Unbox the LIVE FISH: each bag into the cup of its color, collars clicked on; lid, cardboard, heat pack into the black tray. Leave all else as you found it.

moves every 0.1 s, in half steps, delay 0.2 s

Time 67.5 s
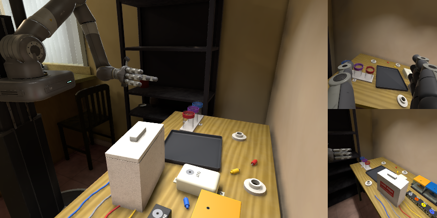C520 R477547499592507462464478409152t500408676i530590678m500590678r470590678e387447518

hold
Ri500503499r500503499
Ri500513494r500513494
Ri500521490r500521490
Ri500528482r500528482
Ri500521485r500521485
Ri500512490r500512490
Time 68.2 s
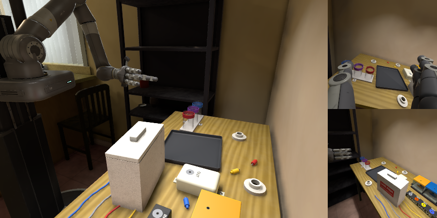C520 R477547499592507462464478409152t500408676i530606671m500590678r470606671e387447518

hold
Ri500508494r500508494
Ri500507494r500507494
Ri500505496r500505496 B504500506
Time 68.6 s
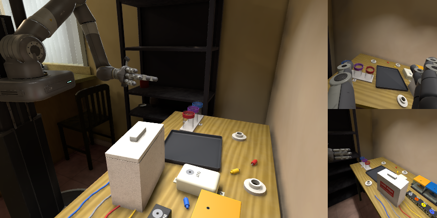C520 R477547499592507462464478409152t500407676i530618663m500590678r470618663e387447518

Ri500503497r500503497 B514500521
B525501539
R504502502 B534502551
Ri500504496r500504496 B536502553
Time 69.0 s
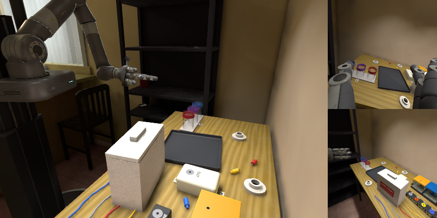C520 R478547504594507466468478408152t500407676i530623659m500590678r470623659e388447519

R498500501 B532501547
B523501533
B511500516
R501498497
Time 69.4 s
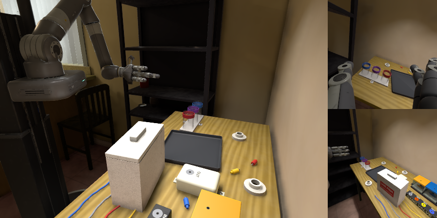C520 R483547523598507480482478404152t500407676i530622660m500590678r470622660e391447524

R499498496i500504496
Rr500504496
hold
Ri500503497
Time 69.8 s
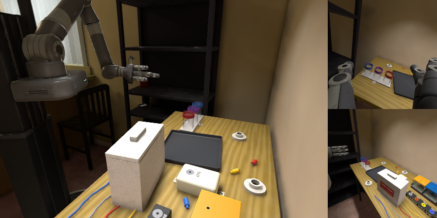C520 R483547525598507482483478404152t500407676i530622659m500590678r470622659e392447525

hold
hold
Ri500503497
hold
R501500497t500503500m500497500r500503497
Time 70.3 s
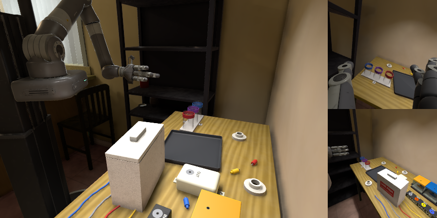C520 R484547525598507482484478404152t500407676i530621660m500590678r470622659e392447525

R506502480500508493500t500512500m500489500
R515502457498518487500m500488500
R526504433499526484500t500511499m500489499r500503497
R534506413500530486500t500508499m500490499
R542506399502532492500t500507500m500489500
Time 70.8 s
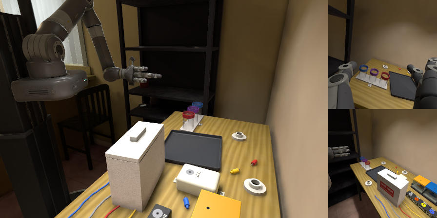C520 R486547518596500473474479406138t500418676i530621661m500579679r470621660e392451527

R546504391502532499500t500506500m500488500e566506488
R547502386504530507500t500507500m500495500
R547502386506526513500t500507500m500495500
R544500385508524519500t500508500m500497500
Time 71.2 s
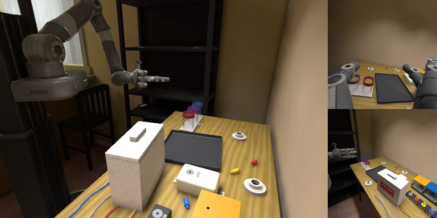C520 R495549495587497451451481415117t500426676i530621661m500566678r470621661e403457529

R542500384510522522500t500497500
R539500384512518526500t500501500i500502498m500491500r500502498
R535500382514516529500t500503499i500504496m500499500r500504496e549436406
R528498379518512531500e540430393
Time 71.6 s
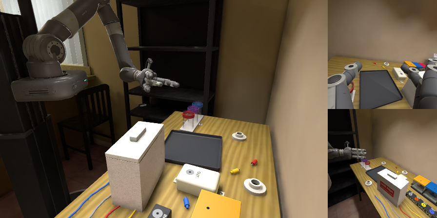C520 R505549469576512437440479423109t500430676i530620661m500563678r470621661e417450518

R523498378519508533500t500505500e525430388
R513498377521506536500
R503498376524502537500
R490498375527498535500t500501500
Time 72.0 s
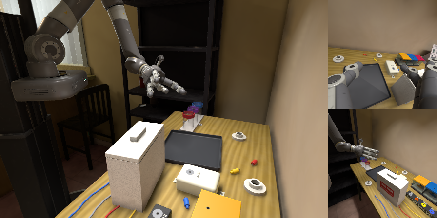C520 R510550442565537434439473425104t500434676i530620661m500561678r470620661e426436496

R476498375529494534500
R458498381531488532500
R448498391532486527500
R455498424524488518500
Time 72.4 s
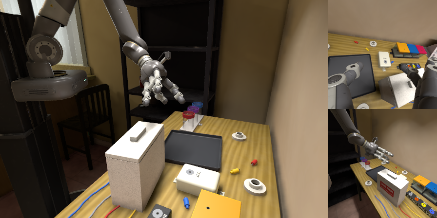C520 R507550415553565445448474419103t500435676i530620661m500562678r470620661e422422470

R470500462514492510500
R481502482509496506500
R481502482508496505500
R480500477508496502500
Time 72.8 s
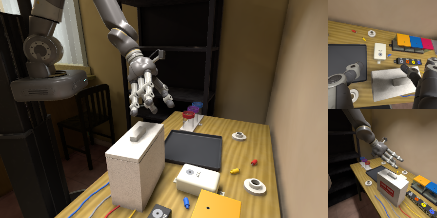C520 R498550401548578461458482411103t500436676i530620661m500562678r470620661e413416454

R479500478509496503500
R480500480508496505500
R482500480507496503500
R482502480507496503500
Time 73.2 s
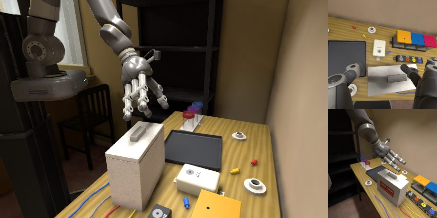C520 R494550396548582467461486409103t500436676i530620661m500562678r470620661e409415447

R483500485507496503500
R487498492
R487500492504498502500
R487502492506496501500
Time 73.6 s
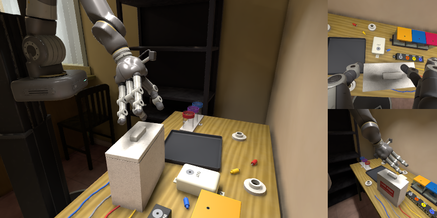C520 R490550393547584472464490407103t500436676i530620661m500562678r470620661e406414441

R488500489506496501500
R485498488
R486498490504498499500
R487500492506496501500
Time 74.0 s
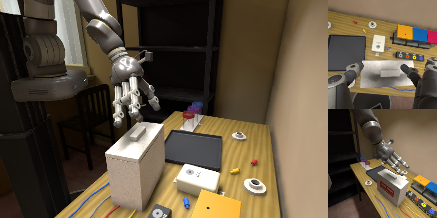C520 R487551391546585476466492406103t500436676i530620661m500562678r470620661e402413436

R487500487506496501500
R487498487506496501500
R483500489506496501500
R480500487506496501500
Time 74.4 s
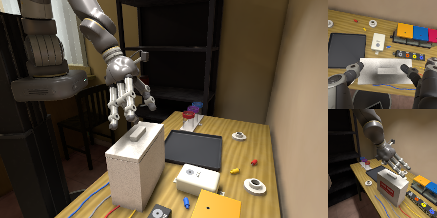C520 R484551388546586480468495405103t500436676i530620661m500562678r470620661e398413432

R477500486507496500500
R483498489
R492500495503498501500
hold
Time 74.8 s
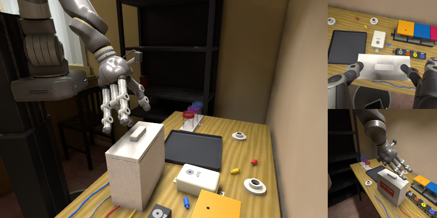C520 R480550386546587485471499404103t500436676i530620661m500562678r470620661e394413428

hold
hold
hold
R499518496t500504500m500496500
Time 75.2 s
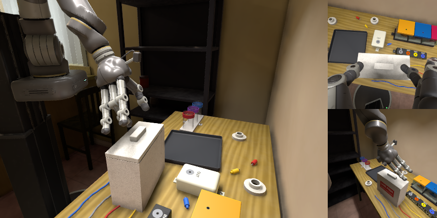C520 R479551386546588486472500404103t500436676i530620661m500562678r470620661e393414427

R499540491t500512500m500488500
R501552490m500488500
R501554494499502498500m500488500
R500544500t500506500m500488500
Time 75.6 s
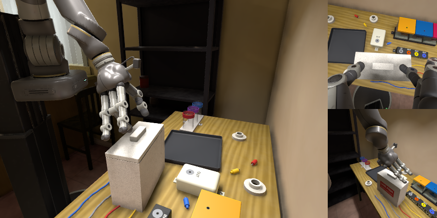C520 R479556385546588486472500404091t500441676i530620661m500556678r470620661e395415421

R498532501t500504500m500489500
R500516500t500506500m500499500
Rt500501500m500499500
R499504503t500502500i500504497m500495500r500504497
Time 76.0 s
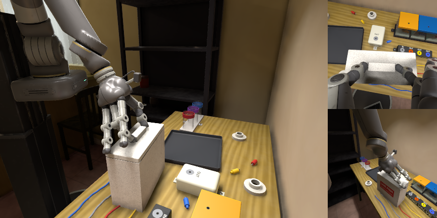C520 R479565384547587485471500404073t500448676i530620661m500544678r470620661e396421408

Rt500505499i500500499m500488498r500500499
Rt500507499i500496504m500484498r500495504
Ri500492506m500486498r500492506
Rt500509499i500492506m500485498r500492506
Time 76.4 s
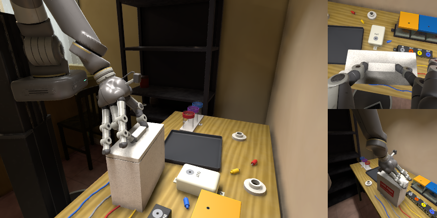C520 R479565384547587485471500404071t500449676i530620661m500544678r470620661e396421407

Ri500492506r500492506
Ri500492505r500492505
Ri500492505r500492505
R501498502i500492505r500492505
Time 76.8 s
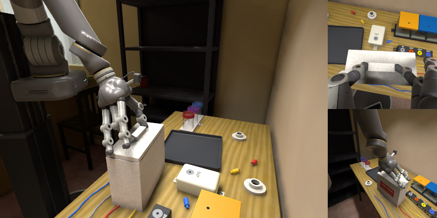C520 R479565384547587486471500404069t500450676i530612667m500543678r470612667e396421406

R503480505i500492505r500492505
R507460510t500509499i500493504r500492505
R513458523
R520468535
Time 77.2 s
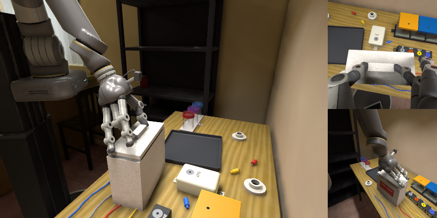C520 R480562384547587486471500404067t500450676i530602673m500540678r470608670e396420409

R525476539
R527480537i500498501m500490498r500494504
R525488539
R524496537
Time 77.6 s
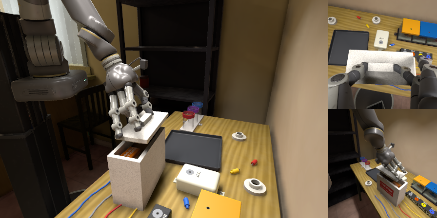C520 R484556392547587485471500404065t500450676i530599675m500539677r470607671e398415423

R524500537r500498501
R524500537
R524498537
R524500537t500512499m500488498r500497502
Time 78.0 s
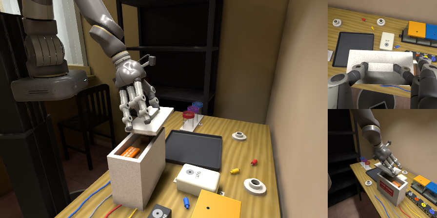C520 R490555400547587486471500404065t500451675i530597676m500538677r470606671e403414431

R524502537
R524502537
R524500537t500510499r500498501
R524500537
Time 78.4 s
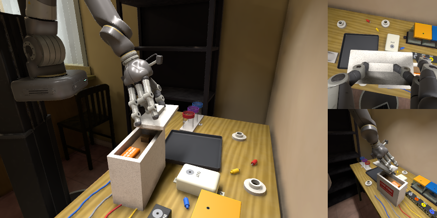C520 R495555408547587485471500404063t500452676i530597676m500539677r470606672e407415437

R525502539
R526502540
R527500542r500497501
R528500544
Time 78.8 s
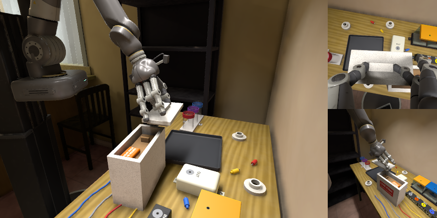C520 R501555416547587485471500404062t500453676i530597676m500538677r470605672e412415445

R528502544r500497502
R538510559r500494503
R551522579
R551550579t500511499m500488498r500497501
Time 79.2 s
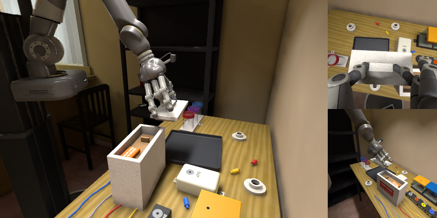C520 R507555426547587485471500404061t500453676i530597676m500538677r470603673e416417454

R542580564t500510499r500496502
R525592534
R509590513502500499500r500494503e574542449
R501588504e571546440
